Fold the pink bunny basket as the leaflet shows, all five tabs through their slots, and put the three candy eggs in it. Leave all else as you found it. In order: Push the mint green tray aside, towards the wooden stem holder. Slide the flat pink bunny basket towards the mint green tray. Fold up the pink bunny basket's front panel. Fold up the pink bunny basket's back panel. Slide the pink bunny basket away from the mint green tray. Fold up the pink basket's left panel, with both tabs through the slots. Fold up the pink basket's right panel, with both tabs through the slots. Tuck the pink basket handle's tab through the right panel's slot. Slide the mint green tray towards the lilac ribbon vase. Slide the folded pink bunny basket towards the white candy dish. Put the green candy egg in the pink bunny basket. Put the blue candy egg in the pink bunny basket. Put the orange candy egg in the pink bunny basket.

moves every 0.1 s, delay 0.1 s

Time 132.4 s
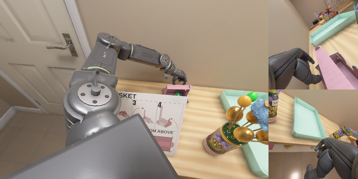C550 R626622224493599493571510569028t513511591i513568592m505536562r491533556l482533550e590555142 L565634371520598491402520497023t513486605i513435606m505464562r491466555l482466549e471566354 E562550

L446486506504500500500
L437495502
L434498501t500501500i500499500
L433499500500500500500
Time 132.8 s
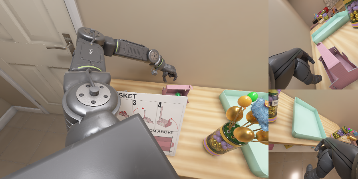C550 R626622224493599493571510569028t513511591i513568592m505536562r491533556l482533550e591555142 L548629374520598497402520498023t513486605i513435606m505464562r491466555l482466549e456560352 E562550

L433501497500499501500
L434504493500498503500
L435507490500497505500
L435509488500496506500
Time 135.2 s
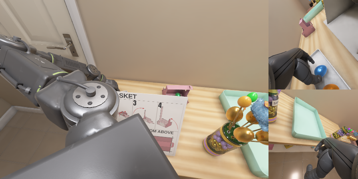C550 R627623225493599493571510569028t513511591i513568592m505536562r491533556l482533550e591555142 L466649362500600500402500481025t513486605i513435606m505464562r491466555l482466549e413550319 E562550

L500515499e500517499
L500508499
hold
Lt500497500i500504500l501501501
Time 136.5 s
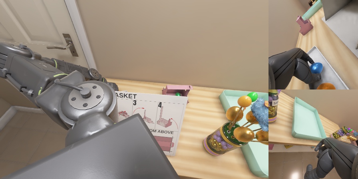C550 R627622225493599493571510569028t513511591i513568592m505536562r491533556l482533550e591555142 L466654362500600500402500481016t513482605i513442605m505464560r491466553l482467548e413557320 E562550

Lr500500498
Lm500500497r500500498l500500498
hold
L499493499t501491498r500499498l500499498
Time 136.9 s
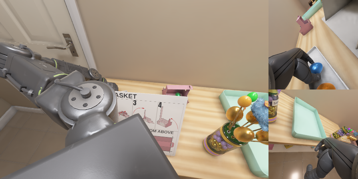C550 R627622225493599493571510569028t513511591i513568592m505536562r491533556l482533550e591555142 L466654362500600500402500481016t512481604i512442605m505464556r492467551l482467546e413557320 E562550

L499483499m500499498
L501469499
L504457500
L517457501500501499500
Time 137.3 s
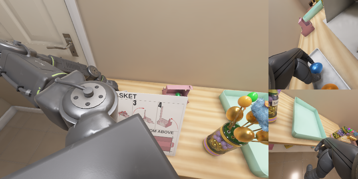C550 R627622225493599493571510569028t513511591i513568592m505536562r491533556l482533550e591555142 L466646362500600500402500481016t512481604i512442605m505463554r492466549l482466544e412550318 E562550

L536468504500502497500
L552481506500503496500r500499499l500499499
L561489507499503495500
L564492508499503495500
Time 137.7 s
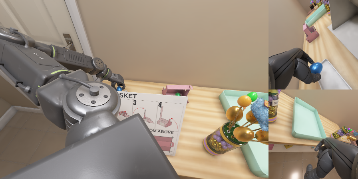C550 R627622225493599493571510569028t513511591i513568592m505536562r491533556l482533550e591555143 L478638364502600500401502484016t512481604i512442605m505463554r492465549l482466544e414546321 E562550

L564492508500503495500e532502536
L564492507500504495500
L564492506500504495500
L564492507500504495500
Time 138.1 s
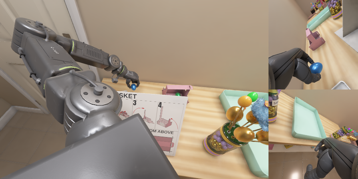C550 R627622225493599493571510569028t513511591i513568592m505536562r491533556l482533550e591555142 L499635367507600499401507488016t512481604i512442605m505463554r492465548l482465544e424546333 E562550

L564492507500503495500
L564492508500503495500
L564492507500503495500
L564492507500503495500
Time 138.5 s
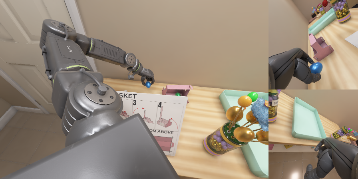C550 R627622224493599493571510569028t513511591i513568592m505536562r491533556l482533550e591555142 L524633370513599498401513492016t512481604i512442605m505463554r492465548l482465544e439552344 E562550

L564492507500503495500
L564492508501504495500
L564492508501504495500
L552493506501503495500
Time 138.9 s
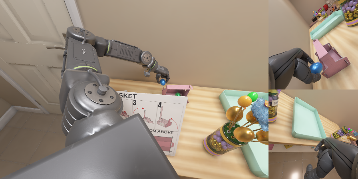C550 R627622224493599493571510569028t513511591i513568592m505536562r491533556l482533550e591555142 L543631373517598497402517496016t512481604i512442605m505463554r492465548l482465544e448558349 E562550

L532495503
hold
L503498500
hold
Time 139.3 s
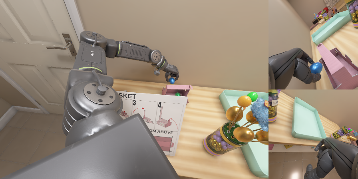C550 R626622224493599493571510569028t513511591i513568592m505536562r491533556l482533550e590555142 L553629374521598497402521498016t512481604i512442605m505463554r492465548l482465544e457563352 E562550

hold
L505509495497500500500
L510520491493500500500
L509529487488500500500
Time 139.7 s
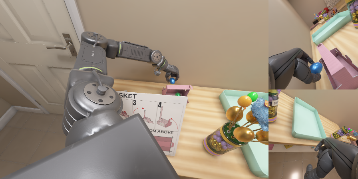C550 R627622224493599493571510569028t513511591i513568592m505536562r491533556l482533550e591555142 L555631373521598495402521497016t512481604i512442605m505463554r492465548l482465544e458564352 E562550

L505532486485500500500
L501532486485500500500e516519499
L500531488487500499500
L500529491490500500500
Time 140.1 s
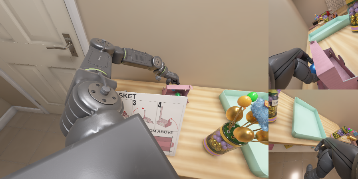C550 R626622224493599493571510569028t513511591i513568592m505536562r491533556l482533550e590555142 L557643368521595478402520494016t512481604i512442605m505463554r492465548l482465544e465571352 E562550

L501526494
L506517496497500500500
L511509497
L514502498
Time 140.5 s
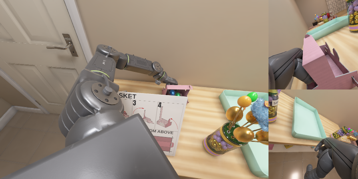C550 R626622224493599493571510569028t513511591i513568592m505536562r491533556l482533550e590555142 L558649366521594472402520493016t512481604i512442605m505463554r492465548l482465544e468576351 E562550

L514500499t500493499i501507499
L510499499t500498500i500502500
Lt500501500i500499500
Lt500501500i500499500
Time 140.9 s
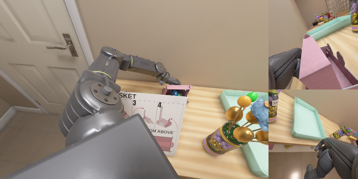C550 R626622224493599493571510569028t513511591i513568592m505536562r491533556l482533550e590555142 L562650366521594472402520493018t512482605i512441606m505463554r492465548l482465544e472578351 E562550

L500499499t500502500i500498500
Lt500502500i500498500
Lt500503500i500497500
hold
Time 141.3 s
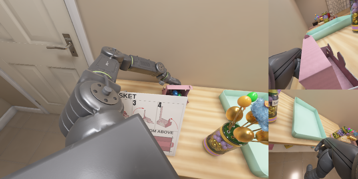C550 R626622224493599493571510569028t513511591i513568592m505536562r491533556l482533550e590555142 L562650366521594472402520493021t512484605i512439606m505463554r492465548l482465544e472578351 E562550

Li500497500m500500502r500500502l500500501
Lm500500505r500502503l500502502
Lt501500500m500500505r500502503l500501502
Li501500500m500500505r500502503l501502503
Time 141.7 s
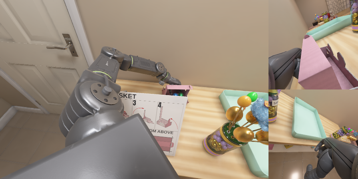C550 R626622224493599493571510569028t513511591i513568592m505536562r491533556l482533550e590555142 L562650366521594472402520493024t512486605i512436606m505463557r492466551l482466545e472578351 E562550

Lm500501504r500500502
Lr500500502l501501502
hold
Lr500500501l500500501
